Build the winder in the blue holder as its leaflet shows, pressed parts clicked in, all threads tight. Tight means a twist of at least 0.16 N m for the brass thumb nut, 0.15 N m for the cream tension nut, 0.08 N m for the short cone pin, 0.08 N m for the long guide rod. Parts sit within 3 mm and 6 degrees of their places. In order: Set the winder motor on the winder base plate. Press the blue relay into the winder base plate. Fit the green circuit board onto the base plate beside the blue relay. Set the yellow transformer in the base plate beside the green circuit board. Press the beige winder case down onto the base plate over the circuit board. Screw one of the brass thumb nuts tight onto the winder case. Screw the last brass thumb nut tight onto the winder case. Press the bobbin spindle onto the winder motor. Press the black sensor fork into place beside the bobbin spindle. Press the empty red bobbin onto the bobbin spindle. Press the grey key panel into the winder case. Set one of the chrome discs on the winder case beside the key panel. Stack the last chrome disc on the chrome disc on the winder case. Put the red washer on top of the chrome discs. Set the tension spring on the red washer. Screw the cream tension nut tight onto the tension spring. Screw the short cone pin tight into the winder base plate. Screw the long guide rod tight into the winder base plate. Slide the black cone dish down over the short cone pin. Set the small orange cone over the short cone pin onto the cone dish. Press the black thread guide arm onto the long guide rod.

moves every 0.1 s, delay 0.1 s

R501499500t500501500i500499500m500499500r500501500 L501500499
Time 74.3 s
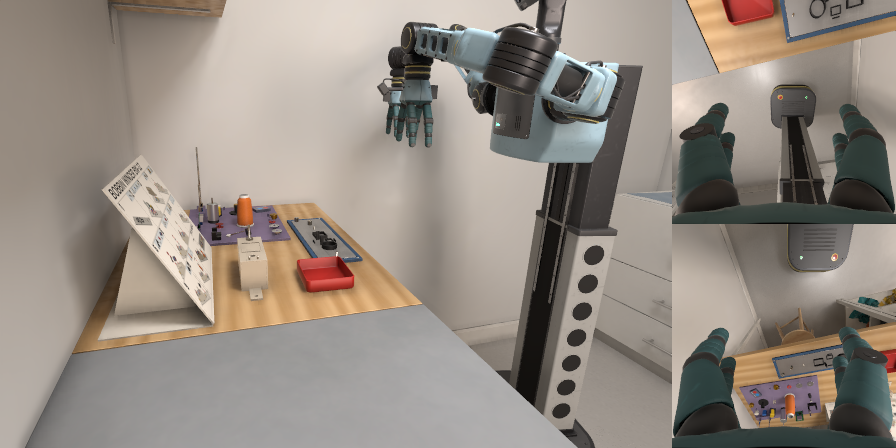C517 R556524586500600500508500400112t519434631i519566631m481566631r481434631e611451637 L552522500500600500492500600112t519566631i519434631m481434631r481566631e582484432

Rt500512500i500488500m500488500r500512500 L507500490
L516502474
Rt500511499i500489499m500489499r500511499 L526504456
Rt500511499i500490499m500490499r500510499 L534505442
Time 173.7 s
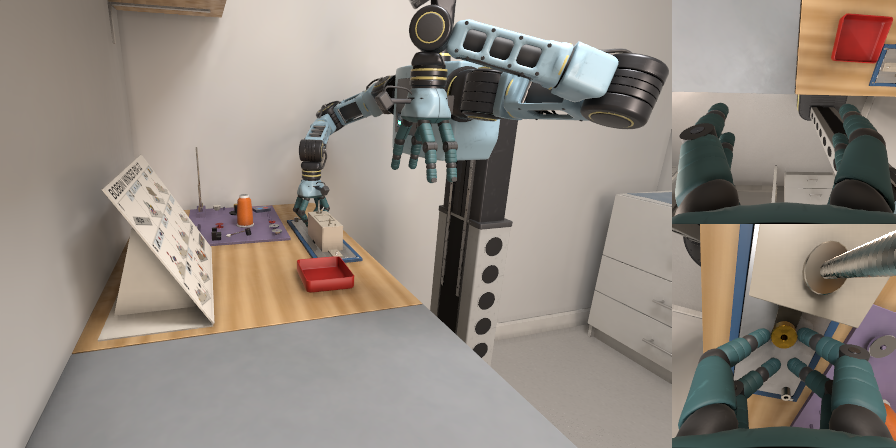C517 R488593563499600500424500435027t518478630i519521630m481512628r481488628e503516635 L543528429500600500469500595112t519566631i519434631m481434631r481566631e615496413

R506500505500540500500t500503501
R510500506500567500500t500503499i500494498m500495499r500505499
R512500505499576500500t500512495i500481492m500481492r500520492
R513500503499578500500t500517492i500473486m500473486r500528486e505501504
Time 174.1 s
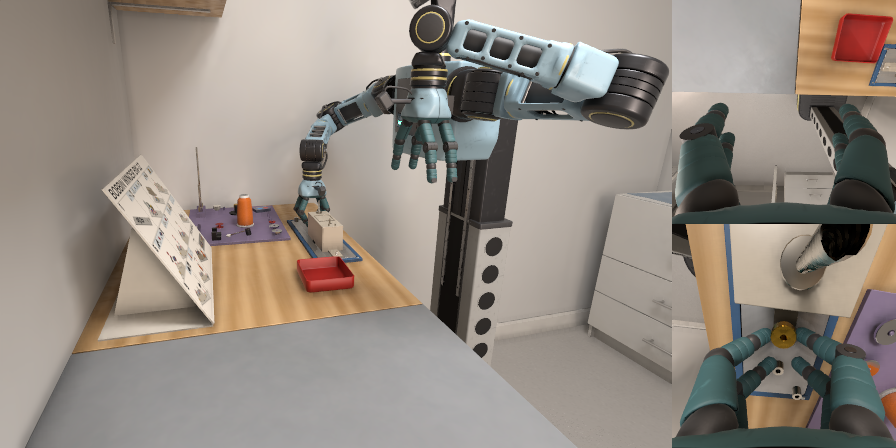C517 R489593563500600500405500467021t518481631i519518631m481514630r481486630e504517635 L543528429500600500469500595112t519566631i519434631m481434631r481566631e615496413

R509499502500552500500t500508497i500487495m500491496r500509496e503501502
R502499501500505500500t500498501i500501501m500510504r500489504e499498500
R494499500500460500500t500496501i500504501m500512504r500487504
R490499499500433500500t500495501i500504501m500512503r500488503
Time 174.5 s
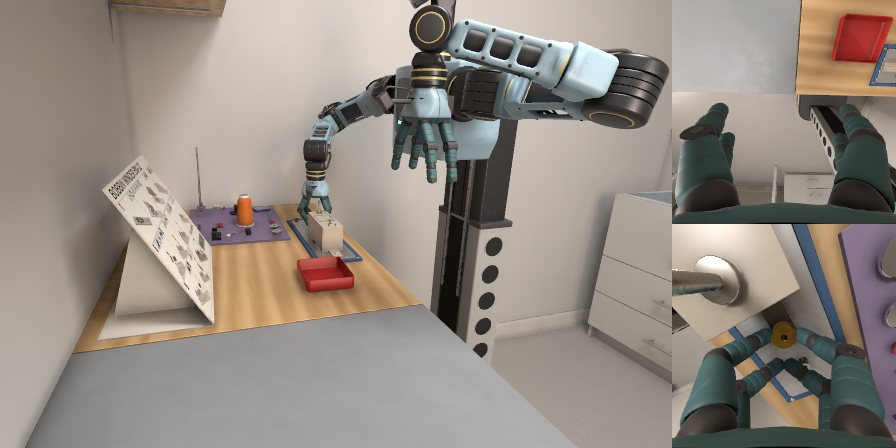C517 R491593564500600500401500513021t518481630i519519631m481509628r481490629e505517636 L543528429500600500469500595112t519566631i519434631m481434631r481566631e615495413

R489499497500424500500i500503500
R490500495500422500500t500499500r500496500
R494500496500448500500t500503500i500495499m500498500r500503500
R500500500500495500500t500512496i500480493m500483494r500518493
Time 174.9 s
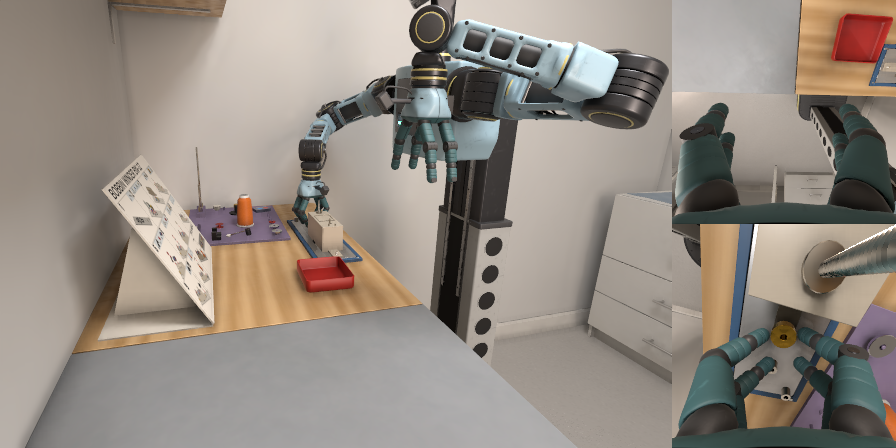C517 R488593563500600500424500435028t518478631i519522631m481519630r481481630e503516635 L543528429500600500469500595112t519566631i519434631m481434631r481566631e615496413

R506499504500540500500t500503499i500494498m500496499r500504499
R510499506500567500500t500511496i500483493m500485494r500515494
R510499506500563500500t501515494i500477489m500484492r500515492
R507499504500541500500t501514495i500478490m500486493r500514493
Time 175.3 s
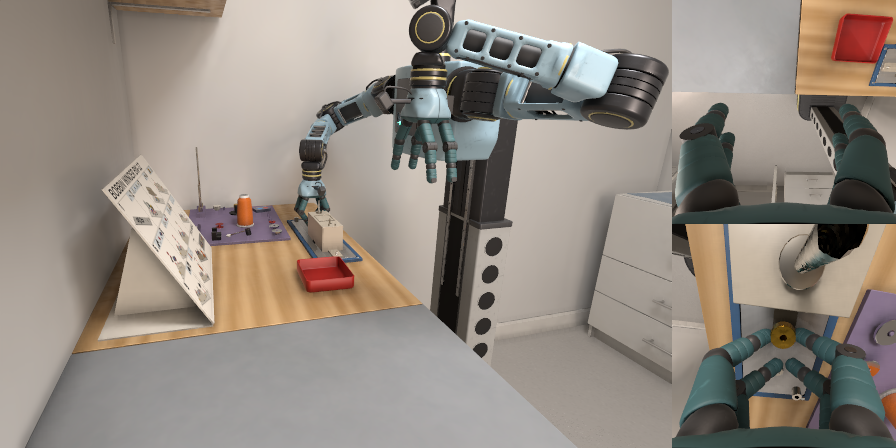C517 R489593563500600500406500467019t518482630i519517630m481507627r481494627e504517635 L543528429500600500469500595112t519566631i519434631m481434631r481566631e615496413

R504499502500519500500i500479492m500490496r500510496
Rt500511497i500482493m500493497r500507497
Rt500509497i500484494m500495498r500505498
Rt500508498i500486495m500497499r500503499
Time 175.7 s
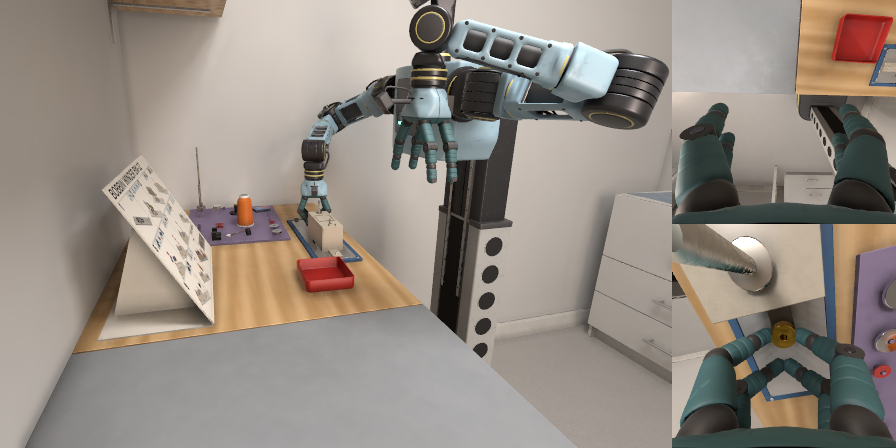C517 R490593564500600500400500492018t519482630i519517630m481506627r481494627e505517636 L543528429500600500469500595112t519566631i519434631m481434631r481566631e615496413

R502499501500504500500t500505499i500491497m500502501r500499501
R505499501499524500500t500503500i500493498m500503502r500497502
R508499501499540500500t500502500i500495499m500503501r500497501
R504499501499518500500t500501500i500498500m500499500r500500499
